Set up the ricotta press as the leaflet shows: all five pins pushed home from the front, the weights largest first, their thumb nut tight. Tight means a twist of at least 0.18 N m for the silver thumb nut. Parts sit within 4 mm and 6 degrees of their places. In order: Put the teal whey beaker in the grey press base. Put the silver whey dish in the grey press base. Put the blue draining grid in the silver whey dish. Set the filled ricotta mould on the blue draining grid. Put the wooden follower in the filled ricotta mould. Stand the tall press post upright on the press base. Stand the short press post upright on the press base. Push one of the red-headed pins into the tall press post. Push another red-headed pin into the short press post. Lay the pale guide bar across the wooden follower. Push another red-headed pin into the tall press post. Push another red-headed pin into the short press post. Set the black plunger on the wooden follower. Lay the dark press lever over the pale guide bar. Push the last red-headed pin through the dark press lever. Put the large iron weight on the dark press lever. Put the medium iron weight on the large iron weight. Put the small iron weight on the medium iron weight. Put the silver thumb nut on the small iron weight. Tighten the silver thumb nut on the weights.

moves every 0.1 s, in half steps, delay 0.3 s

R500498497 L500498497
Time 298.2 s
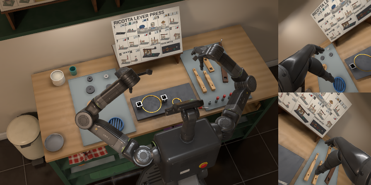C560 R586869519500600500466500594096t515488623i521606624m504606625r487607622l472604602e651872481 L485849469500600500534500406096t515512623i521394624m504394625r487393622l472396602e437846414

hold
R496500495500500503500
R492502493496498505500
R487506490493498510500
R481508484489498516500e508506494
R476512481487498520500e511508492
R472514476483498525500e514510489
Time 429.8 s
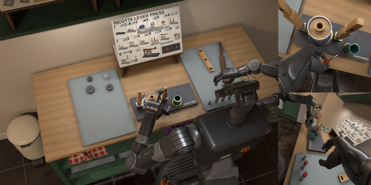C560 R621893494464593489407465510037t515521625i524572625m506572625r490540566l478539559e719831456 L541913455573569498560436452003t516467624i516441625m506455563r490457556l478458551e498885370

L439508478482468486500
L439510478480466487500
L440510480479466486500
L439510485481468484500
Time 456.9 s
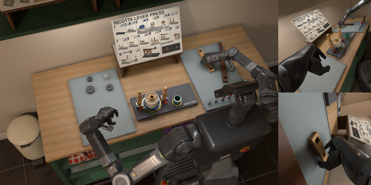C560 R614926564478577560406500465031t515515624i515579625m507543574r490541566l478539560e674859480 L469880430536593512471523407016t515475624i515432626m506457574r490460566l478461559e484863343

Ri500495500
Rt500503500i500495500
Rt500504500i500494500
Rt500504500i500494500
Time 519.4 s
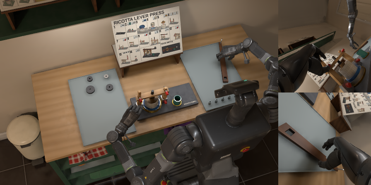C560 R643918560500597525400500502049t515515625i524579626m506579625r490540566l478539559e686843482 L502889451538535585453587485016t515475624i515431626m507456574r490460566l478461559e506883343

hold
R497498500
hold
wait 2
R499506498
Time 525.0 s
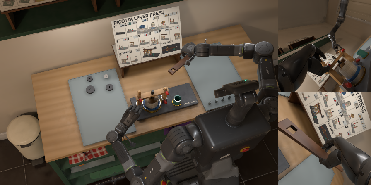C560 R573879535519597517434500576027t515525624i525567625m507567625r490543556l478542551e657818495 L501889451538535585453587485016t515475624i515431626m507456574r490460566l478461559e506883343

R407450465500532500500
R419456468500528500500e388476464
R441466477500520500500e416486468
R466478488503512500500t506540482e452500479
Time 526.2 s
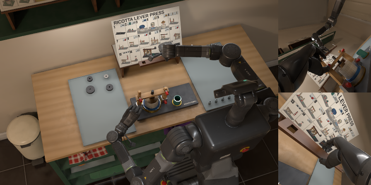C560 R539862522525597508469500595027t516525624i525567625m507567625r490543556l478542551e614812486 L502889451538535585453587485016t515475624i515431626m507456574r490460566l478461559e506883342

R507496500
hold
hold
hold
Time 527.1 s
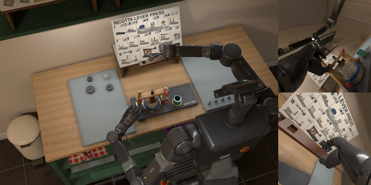C560 R539862522525597508469500595027t516525624i525567625m507567625r490543556l478542551e614812486 L501889451538535585453587485016t515475624i515431626m507456574r490460566l478461559e506883342

B450529500
B451529500
B456526500
B465520500
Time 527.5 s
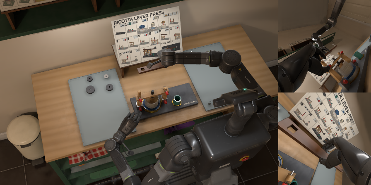C560 R537863510525597508469500595027t516525624i525567625m507567625r490543556l478542551e612812471 L499889439538536585453587485016t515475624i515431626m507456574r490460566l478461559e504883326

B476513500
B490506500
hold
hold
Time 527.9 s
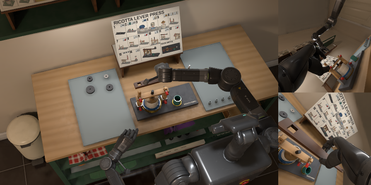C560 R532862485525596509469500595027t516525624i525567625m507567625r490543556l478542551e608812449 L495889415538535586453587485016t515475624i515431626m507456574r490460566l478461559e499883305

hold
hold
hold
hold
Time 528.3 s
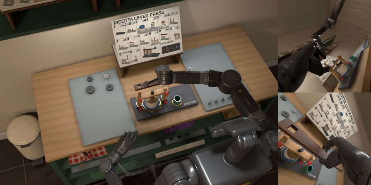C560 R532862482525597508469500595027t516525624i525567625m507567625r490543556l478542551e608812447 L495889411538535585453587485016t515475624i515431626m507456574r490460566l478461559e499883303

hold
hold
R504510502
R504520499
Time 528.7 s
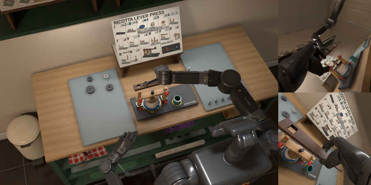C560 R532862481525596508469500595027t516525624i525567625m507567625r490543556l478542551e607812446 L494889411538535585453587485016t515475624i515431626m507456574r490460566l478461559e499883302

R504530499497500500500e496528501
R504532499e498540501
R506532501498502501500e496534501 L502498499
R506526501
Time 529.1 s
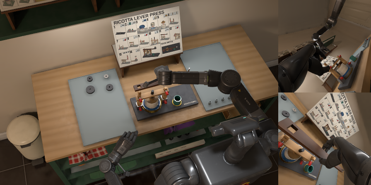C560 R532864482525597508469500595027t516525624i525567625m507567625r490543556l478542551e607813447 L494889411538535585453587485016t515475624i515431626m507456574r490460566l478461559e499883303

R504516499
R503506498
R502496499500500500500
hold
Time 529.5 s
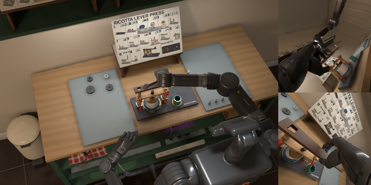C560 R532871482525597506470501595027t516525624i525567625m507567625r490543556l478542551e608819447 L494889411538535585453587485016t515475624i515431626m507456574r490460566l478461559e499883303

hold
R502498499
R502502499
R503506498
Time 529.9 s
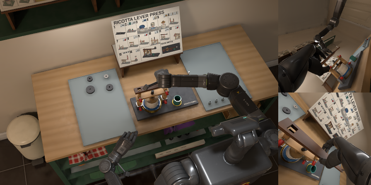C560 R532872482525597506470502595027t516525624i525567625m507567625r490543556l478542551e607820447 L494889411538535585453587485016t515475624i515431626m507456574r490460566l478461559e499883303

R503508498
R502508499
R502508499
R502508499
R502510499
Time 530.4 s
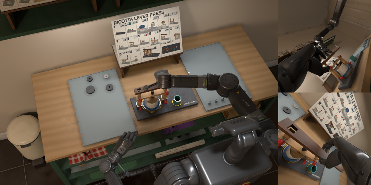C560 R532873482525597506470501595027t516525624i525567625m507567625r490543556l478542551e607821447 L494889411538535585453587485016t515475624i515431626m507456574r490460566l478461559e499883303

R503510500
R504508499
R504508499
R502508499
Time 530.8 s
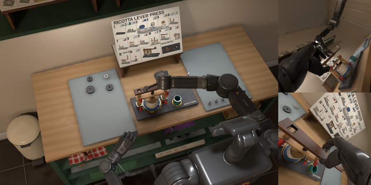C560 R532876482525597506470501595027t516525624i525567625m507567625r490543556l478542551e607822447 L494889411538535585453587485016t515475624i515431626m507456574r490460566l478461559e499883303

R502508499
R502508499
R504508499
R503508500
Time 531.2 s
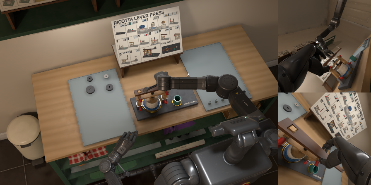C560 R532878482525597506470502595027t516525624i525567625m507567625r490543556l478542551e607823447 L494889411538535585453587485016t515475624i515431626m507456574r490460566l478461559e499883303

R503508500
R502508499
hold
R502500499
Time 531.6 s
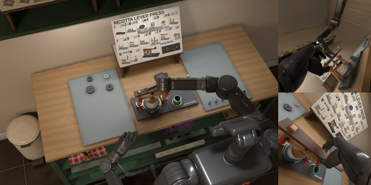C560 R532880482525597506470501595027t516525624i525567625m507567625r490543556l478542551e607825447 L494889411538535585453587485016t515475624i515431626m507456574r490460566l478461559e499883303

hold
hold
R504498499499500498500t503522494i498489497m499489496
Rt500501500i500499500m500499500
Rt500499500i500501500m500501500
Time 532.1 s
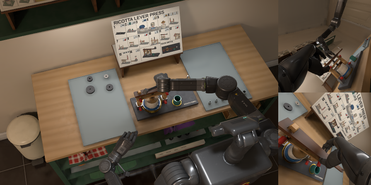C560 R532882482525597506470501595027t516525624i525567625m507567625r490543556l478542551e607825446 L494889411538535585453587485016t515475624i515431626m507456574r490460566l478461559e499883303

R502496499t500499500i500502500m500502500
Rt500499500i500502500m500502500
Rt500498500i500502500m500502500
Rt499493499i500507500m500508500r500498503l500499503
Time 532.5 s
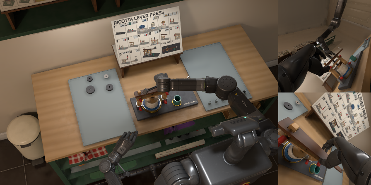C560 R533882482526596506470502595030t516523625i525568626m507568625r490543556l478542551e607825446 L494889411538535585453587485016t515475624i515431626m507456574r490460566l478461559e499883303

Rr500497504
Rt499496500i499505500m499504500r500498506l501498506
Rm499501500r500500504l500499503
Rt500501500r500500503l500500503
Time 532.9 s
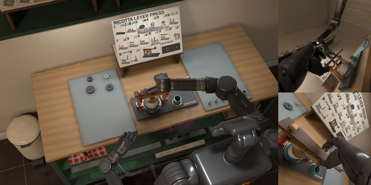C560 R532882482526596506470502595035t516521625i525571626m507571625r490543556l478542551e607825446 L494889411538535585453587485016t515475624i515431626m507456574r490460566l478461559e499883303

Rt500501500r500500502l500500502
Rr500500502
Rr500500502
R503492500r500500502l501500501
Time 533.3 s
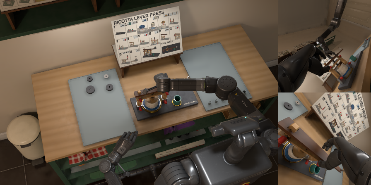C560 R532882482526596506470502595046t515516624i524577626m506577625r490541563l478540557e607825446 L494889411538535585453587485016t515475624i515431626m507456574r490460566l478461559e499883303

R503482500
R502468499
R502454499l500499501
R502450499
R504458499
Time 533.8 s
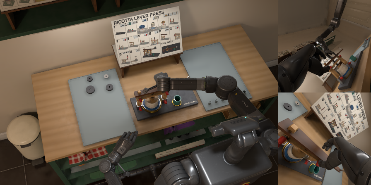C560 R532880482526596506470502595045t515517624i524577626m506577625r490541566l479540559e607825446 L494889411538535585453587485016t515475624i515431626m507456574r490460566l478461559e499883303

R504474499e503480500
R502488499
hold
R502498499
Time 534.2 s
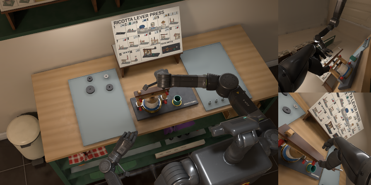C560 R532872482526596506470502595045t515517624i524577626m506577625r490541566l479539560e607821447 L494889411538535585453587485016t515475624i515431626m507456574r490460566l478461559e499883303

hold
hold
Rt500497501i500504501m500496498
Rt500488501i497514501m499480487
Rt500479500i495522500m499472471
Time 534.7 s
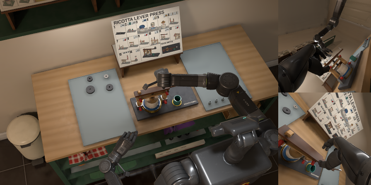C560 R532870482526596506470502595045t515517624i524577626m506577625r490541566l479539560e607819447 L494889411538535585453587485016t515475624i515431626m507456574r490460566l478461559e499883302

Rt500476498i494522497m500474459
Ri494514497m501488466
Rm501496484
Rm500499494
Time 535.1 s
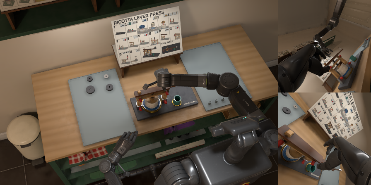C560 R532870482526596506470502595058t515500625i520596627m505551603r490541566l479539560e607819447 L494889411538535585453587485016t515475624i515431626m507456574r490460566l478461559e499883302

Rt500499500m500500496
hold
hold
R512496493495498504500t500504501i500491502
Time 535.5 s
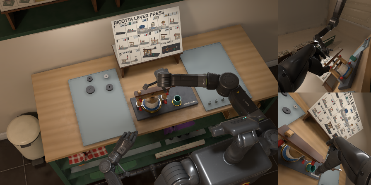C560 R532870482526596506470502595071t515488623i515606624m506543578r490541566l479539560e607819447 L494889411538535585453587485016t515475624i515431626m507456574r490460566l478461559e499883302

R525494487489496506500t500509502i500485502
R544492479482494509500t500514501i500484501
R561490472473492510500t500512501i500488500
R576488468468490514500i500489500
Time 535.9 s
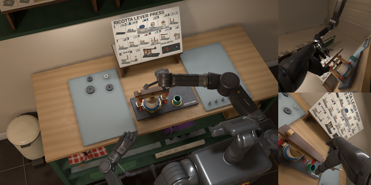C560 R533870481525597504469504595067t515490623i515600625m506544574r490541566l479539560e608819447 L494889411538535585453587485016t515475624i515431626m507456574r490460566l478461559e499883302

R583486468466488515500t500506499i500488500
R590488470465488516500t500509499i500488500
R597490476465488516500t500509500i500488500e618518507
R605492484469490518500t500510500i500495500e626516499
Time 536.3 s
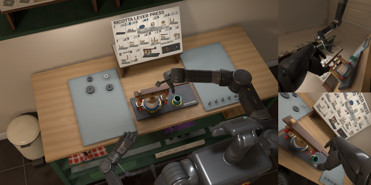C560 R545869475517598488463518591045t515503625i515582626m506544574r490541566l479539560e623821453 L494889411538535585453587485016t515475624i515431626m507456574r490460566l478461559e499883302

R612494494473492520500t500510500i500494500
R618498502477492519500t500510500
R619496509484494519500i500499500
R618498512490496517500t500509498i501488497m500500499r500500499l500500499
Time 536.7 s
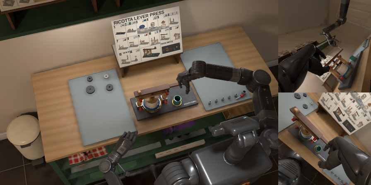C560 R564867470507594468453532582027t515515625i515571626m506544574r490541566l479539560e647824455 L494889411538535585453587485016t515475624i515431626m507456574r490460566l478461559e499883303

R618500515495498514500t500502500i500499500m500500501r500499500l501500500
R618500515498498511500t500503499i500497499m500500501
R617500513502498509500t501515496i501489496m500500498r500500498l500500498e597494440
R615504514506500508500t500501500i499503500m500500499r500501500l500501500e589490436
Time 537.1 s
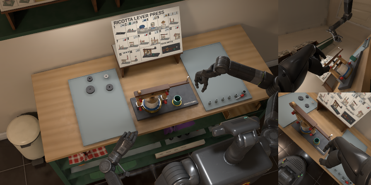C560 R587867472497591459446533577012t515526624i516562624m506544574r490540565l478539559e673829449 L494889411538535585453587485016t515475624i515431626m507456574r490460566l478461559e499883303

R611508515509500506500t500503500i500499500e583486434
R608520517511498502500t500493502i499509502m500500501l500500501
R606530521512498499500t500496501m500500501r500500501
R599544526512498499500i499505501
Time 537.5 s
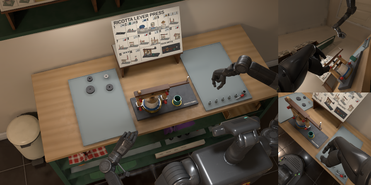C560 R611867475491592461444527578005t515532623i516561624m506544573r490540565l479539559e694828437 L494889411538535585453587485016t515475624i515431626m507456574r490460566l478461559e499883303

R593554528513496498500
R587562530514496495500
R580568530515496494500
R577574533515496494500
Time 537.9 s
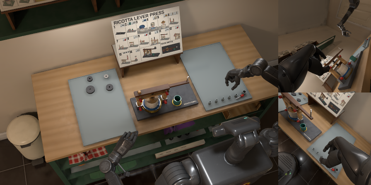C560 R629873479491594468443521579012t515528624i515566625m506544574r490541566l478539559e706827424 L495889411538535585453587485016t515475624i515431626m507456574r490460566l478461559e499883303

R572576534514496492500
R569578533514496492500
R567580533514496492500
R559576529514496495500
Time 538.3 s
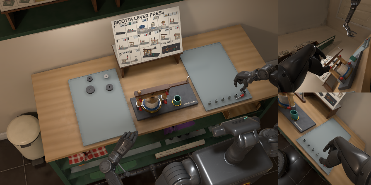C560 R646887485495597477441515579013t515527624i515567625m506544574r490541566l478539559e711827417 L495889411538535585453587485016t515475624i515431626m507456574r490460566l478461559e499883303

R549572526514496495500
R535568517509498496500
R519560508
R507544502502500499500
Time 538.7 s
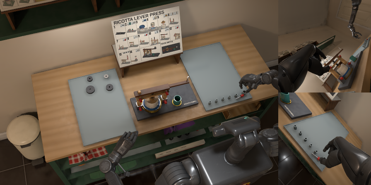C560 R660903492500599486439511578013t515527624i515567625m506544574r490541566l478539559e712829417 L495889411538535585453587485016t515475624i515431626m507456574r490460566l478461559e499883303

R501526502
R498510501502500499500
hold
hold
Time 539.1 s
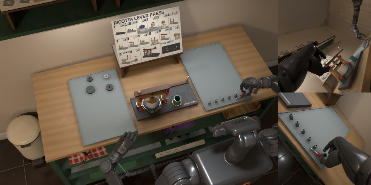C560 R665916495502600491438509578013t515527624i515567625m506544574r490541566l478539559e710833418 L495889411538535585453587485016t515475624i515431626m507456574r490460566l478461559e499883303

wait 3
R497500502
R494500502e498492504
Re498494504
hold
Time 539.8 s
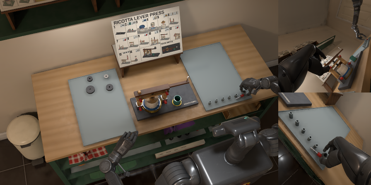C560 R665917495503600491438509578013t515527624i515567625m506544574r490541566l478539559e710834418 L495889411538535585453587485016t515475624i515431626m507456574r490460566l478461559e499883303

hold
hold
R498508501
R498518501497502500500
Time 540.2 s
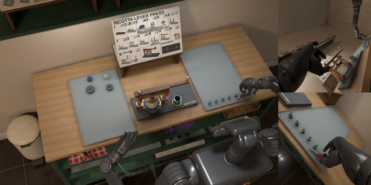C560 R665917495503600491438509578013t515527624i515567625m506544574r490541566l478539559e709833419 L495889411538535585453587485016t515475624i515431626m507456574r490460566l478461559e499883303

R498528501
R500532500
R500528500
R498520501
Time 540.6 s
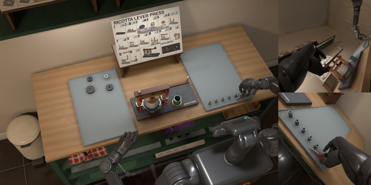C560 R665919495503599490439510578013t515527624i515567625m506544574r490541566l478539559e709834419 L495889411538535585453587485016t515475624i515431626m507456574r490460566l478461559e499883303

hold
R500502500
hold
hold
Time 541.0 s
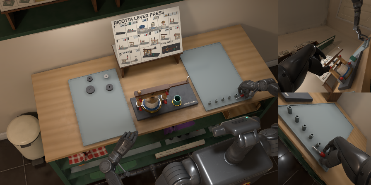C560 R665925495503599490439510579013t515527624i515567625m506544574r490541566l478539559e707837420 L495889411538535585453587485016t515475624i515431626m507456574r490460566l478461559e499883303

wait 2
Rt500505500i500497500
hold
Ri500496500
Rt500503500i500496500
Rt500503500
Rt500503500i501496500
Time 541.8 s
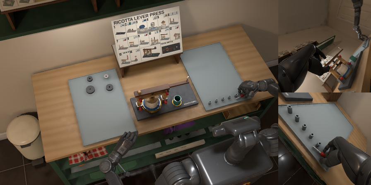C560 R665925495503599490439510579009t515530624i515565625m506544574r490541566l478539559e707837420 L495889411538535585453587485016t515475624i515431626m507456574r490460566l478461559e499883303

Rt499500500i500499500
Rt500509497i501491497m500500498r500500498l500500499
Rt502518493i503482493m500500497r500500497l501500497
Rt503524490i504477490m500500497r500500497
